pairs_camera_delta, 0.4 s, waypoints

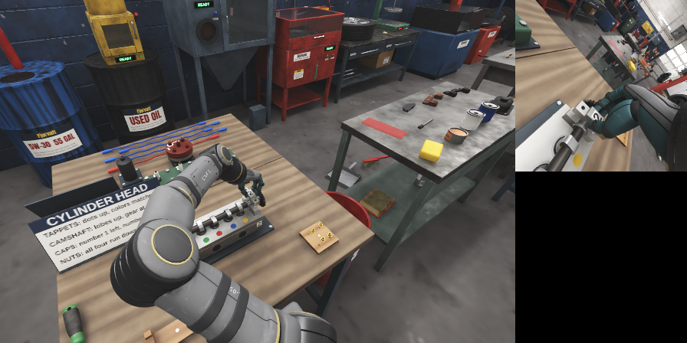R -23 66 779, 0 76 65, 81 -38 44, 14, tips 13 27 104, 20 53 105, 4 53 105. Base. Camera 696, 0 -76 -65

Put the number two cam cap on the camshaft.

position x=+0 y=+3 z=+2 grip=-14 thumb thumb_x=+3 thumb_y=+24 thumb_z=-10 index index_x=-2 index_y=-14 index_z=-5 middle middle_x=+1 middle_y=-12 middle_z=-5 | base forward=+0 left=+0 turn_left=+0.0
